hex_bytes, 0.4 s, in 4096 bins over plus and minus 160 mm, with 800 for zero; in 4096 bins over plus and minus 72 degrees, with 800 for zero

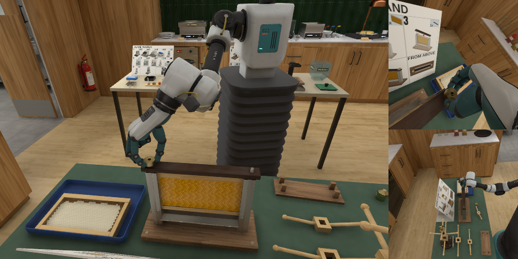R -119 349 452, 1 100 -1, -92 0 -40, 22, tips 16 29 124, 23 66 125, 6 66 125, -10 41 57, -22 42 51. Base. Camera 599, -1 50 87, 100 2 0

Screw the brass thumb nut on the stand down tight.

80B8077F98017FEAE6E847DF6FE8508178828258098898348107F180E7FB7F3803800800800
